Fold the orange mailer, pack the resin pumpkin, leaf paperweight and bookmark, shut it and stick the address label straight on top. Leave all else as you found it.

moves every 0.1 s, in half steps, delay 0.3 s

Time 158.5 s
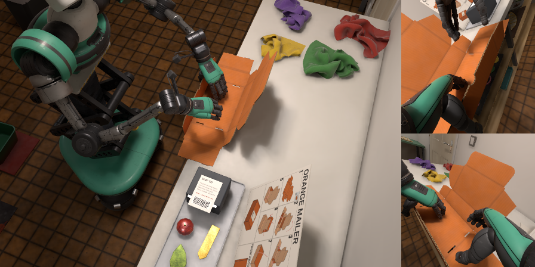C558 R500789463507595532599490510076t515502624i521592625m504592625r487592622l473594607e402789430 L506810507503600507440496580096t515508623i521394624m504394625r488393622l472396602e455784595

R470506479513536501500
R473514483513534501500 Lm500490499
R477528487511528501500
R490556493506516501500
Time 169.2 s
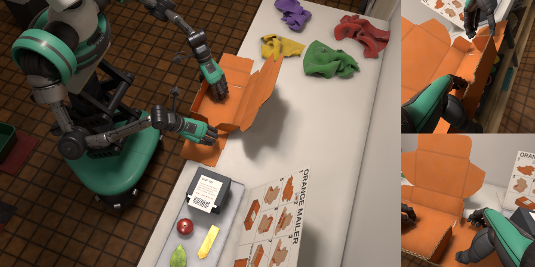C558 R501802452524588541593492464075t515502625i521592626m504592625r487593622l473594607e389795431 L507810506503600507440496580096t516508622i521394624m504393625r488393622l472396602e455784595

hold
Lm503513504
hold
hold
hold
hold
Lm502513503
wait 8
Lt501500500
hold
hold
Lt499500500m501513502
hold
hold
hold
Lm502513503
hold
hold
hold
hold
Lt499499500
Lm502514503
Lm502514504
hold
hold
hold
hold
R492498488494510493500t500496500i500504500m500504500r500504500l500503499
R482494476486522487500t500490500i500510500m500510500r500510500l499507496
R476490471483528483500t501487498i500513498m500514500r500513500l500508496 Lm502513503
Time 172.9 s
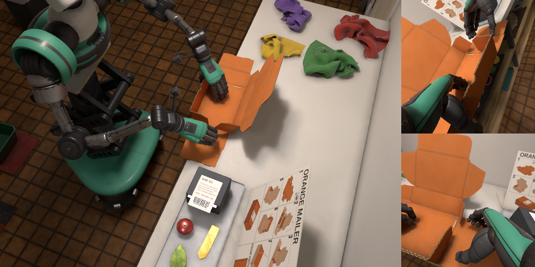C558 R501802452524588541593492464075t515502625i521592626m504592625r487593622l473594607e389795431 L507810506503600507440497580096t516508622i521394624m504394625r488393622l472396602e455784595

R478488472483528483500m500510500l500507496
R477490474483528483500l499507497
R477490474482526483500
R477492474482526483500t500499500l499503498
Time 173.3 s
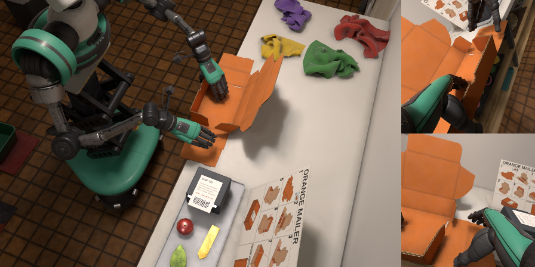C558 R497800447537588529585480452096t515491624i521603625m504604625r487604622l473599605e382797432 L507810506503600507440497580096t516508622i521394624m504394625r488393622l472396602e455784595

R478492472483528483500
R476498476484526482500
R474504481486524478500l501499501e447512537
R470512484488520474500
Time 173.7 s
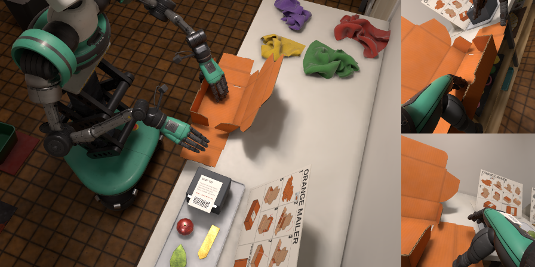C558 R492798441552585510571463440096t515487623i521601626m504606625r487606622l472604602e373800437 L507810506503600507440497580096t516508622i521394624m504394625r488393622l472396602e455784595

R467516485489518471500l501500500
R467518487488518470500l500501500
R467518489488518470500 Lm502513502
R468520487489518471500e451500572
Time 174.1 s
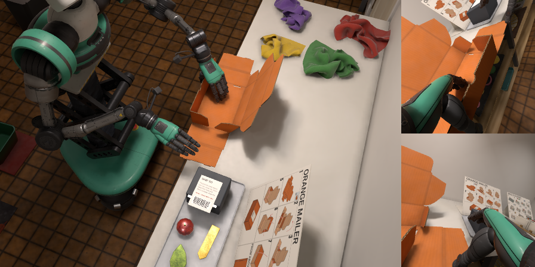C558 R486798436566575493554447434096t515487623i521601626m504606625r487606622l472604603e363803445 L507810506503600507440497580096t516508622i521394624m504394625r488393622l472396602e455784595

R470524488489516471500e460494548
R481546489493510481500e473492505
R499566488497506492500e492496483
R523560484499502497500
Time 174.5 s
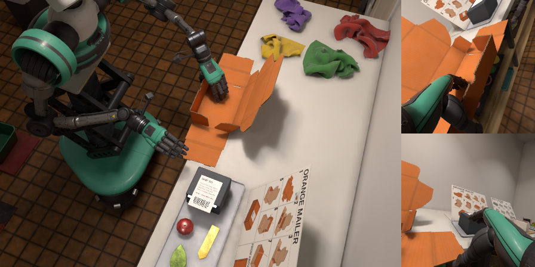C558 R479800433578559478533432434096t515487623i521601626m504606625r487606622l472604602e351803459 L507810506503600507440496580096t516508622i521394624m504393625r488393622l472396602e455784595

R546540482
R559520481500500500500
R560504480 Lm502513503
R540476485
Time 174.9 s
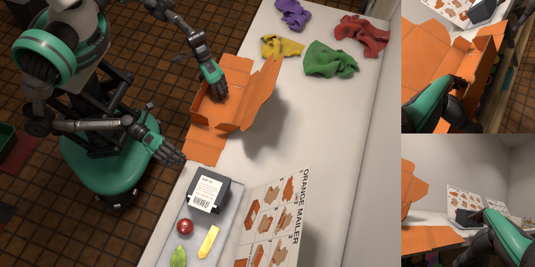C558 R480811430581552474525429435096t515487623i521601626m504606625r487606622l472604602e349803459 L507810506503600507440496580096t516508622i521394624m504393625r488393622l472396602e455784595

R518450491501500503500
R505436494510500507500e510500487 Lm502513503
R509436495520500514500e522498473 Lm503514504
R516442503523496522500t500502501e535496459
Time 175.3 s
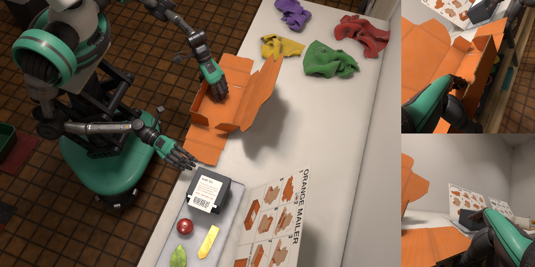C558 R489809427581553474525429435096t515487623i521601626m504606625r487606622l472604602e359805458 L507810506503600507440496580096t516508622i521394624m504394625r488393622l472396602e455784595

R522448510521492525500e545494450
R526458516518486528500
R529464522514482531500t501503501 Lm502514503
R531468523515482529500
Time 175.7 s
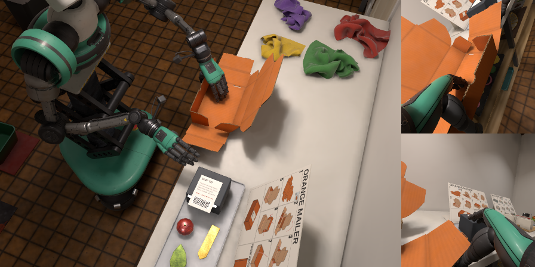C558 R491796427575563482533440427096t514486622i521601626m504606625r487606622l472604602e363805453 L507810506503600507440496580096t516508622i521394624m504393625r488393622l472396602e455784595

R531474523517484525500t502503501
R529484522524486520500
R530490521532490513500t501500500
R531496519535494510500
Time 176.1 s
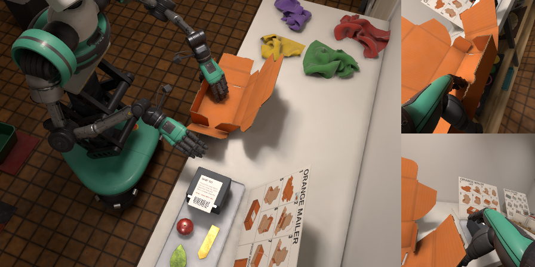C558 R495789432563578498552456426096t515489623i521601626m504606625r487606622l472604602e375803443 L507810506503600507440496580096t516508622i521394624m504394625r488393622l472396602e455784595

R531496519536494508500
R528496520536494508500t501499500
R529496518536496508500t502499500e541490506
R533500520535498510500e543484493
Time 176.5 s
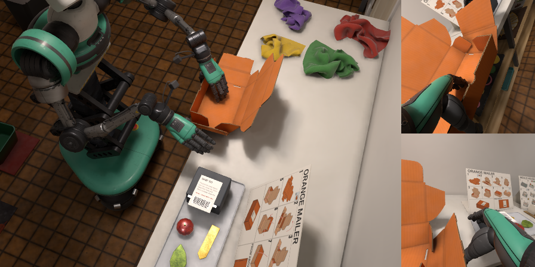C558 R500787437555581519560478423096t515489623i521601626m504606625r487606622l472604602e386801443 L507810506503600507440497580096t516508622i521394624m504394625r488393622l472396602e455784595

R538502518534502512500t503498500e544478485
R543508516530508516500e551476495
R546512515528512520500e556472498
R548514516526514521500e557468496
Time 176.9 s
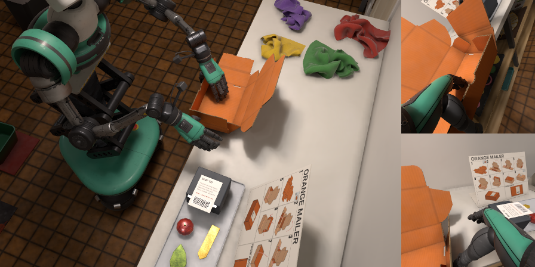C558 R506786442550576541563501422096t514489623i521601626m504606625r487606622l472604602e395799444 L507810506503600507440497580096t516508622i521394624m504394625r488393622l472396602e455784595

R549516514525516523500e555464490
R550520517527510517500e547466489
R551528519532502513500e538470489
R551534519533496509500e531470486
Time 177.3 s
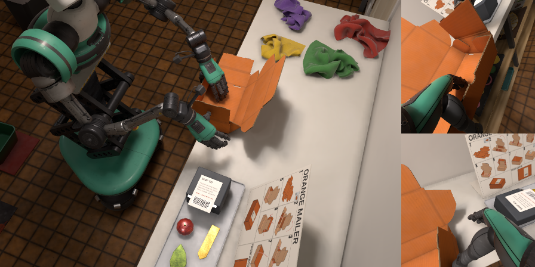C558 R515788446543573553555525420096t516487623i521601626m504606625r487606622l472604602e406793442 L507810506503600507440497580096t516508622i521394624m504394625r488393622l472396602e455784595

R548534520532492506500t501501500e525470483
R535526521528484497500e514482489
R519518520520476490500t502504501
R510514520514472484500 Lm502513502
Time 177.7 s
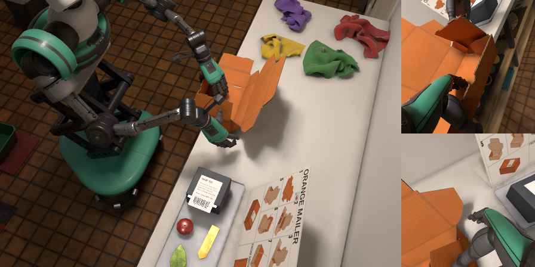C558 R524793450537563568551547428096t515486622i521601626m504606625r487606622l472604602e414786440 L507810506503600507440496580096t516508622i521394624m504394625r488393622l472396602e455784595

R510514522513472482500t502504501
R509514524513472482500t500501500e501498498
R505514522512474484500t498499499e500496491
R492508518507484485500t497496498e484508488
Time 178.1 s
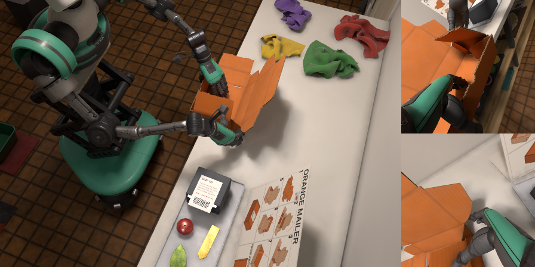C558 R527795455528550582566552446096t518487622i521602626m504606625r487606622l472604602e416784438 L507810506503600507440496580096t516508622i521394624m504394625r488393622l472396602e455784595

R475504519500494487500t496497498i501505498e467526496 Lm502514503
R467502520496500489500t495498499e454534499
R464502516496502489500t494499499i501506498
R464502516496502489500t494501500
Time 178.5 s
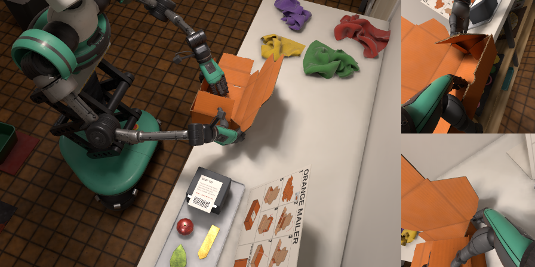C558 R526796458520540589579548461096t519485621i520602625m504606625r487606622l472604602e415784437 L507810506503600507440496580096t516508622i521394624m504394625r488393622l472396602e455784595

R466504515496502489500
R478510514492504488500t495501500 Lm502514504
R491518514490506484500t495501500 Lm502513504
R497522512488508483500t494501500i500498501
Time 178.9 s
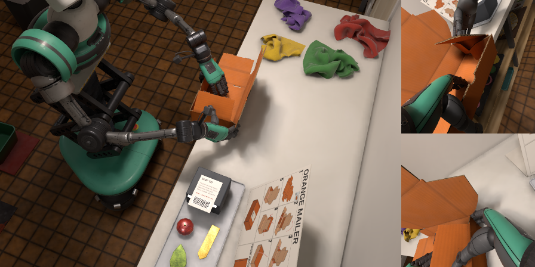C558 R519795461524540588582541459096t516484620i522609623m504607625r487606622l472604602e406790437 L507810506503600507440496580096t516508622i521394624m504394625r488393622l472396602e455784595

R498524510487508485500m500497501
R496518503487514494500t493500499i499497501
R496512498488522503500t492500499i499496501m500498500
R495510496487526509500t491500499
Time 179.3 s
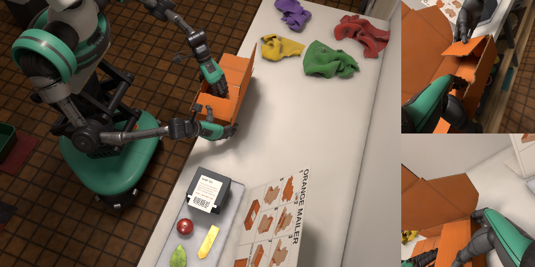C558 R517797463533543584583529453096t517486621i522609623m504607625r487607622l472604602e400794438 L507810506503600507440496580096t516508622i521394624m504394625r488393622l472396602e455784595

R494510495485528508500t490501499
R496510494485528508500i500501500m500501500
R496508494488526508500t490502500
R500508496491518505500
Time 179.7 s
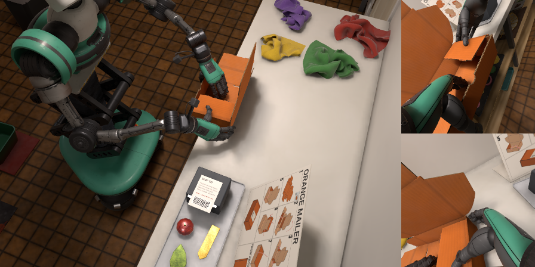C558 R516798461543549576575527439096t517484620i521605624m504605625r487607622l472604602e397797440 L507810506503600507440497580096t516508622i521394624m504394625r488393622l472396602e455784595

Rt491503501
Lm502513503
hold
hold
